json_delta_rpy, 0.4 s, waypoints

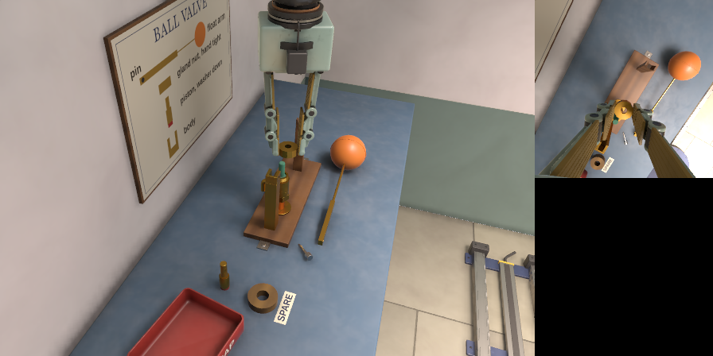R 781 -523 159, -1 1 -100, -93 -38 0, 37. Camera 596 175 645, 24 -74 -63, -95 -32 2

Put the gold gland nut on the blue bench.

{"arm": {"position": {"x": 0.2, "y": -30.6, "z": -79.1}, "rotation": {"roll": -0.6, "pitch": -0.4, "yaw": -16.2}, "grip": 0.16}}
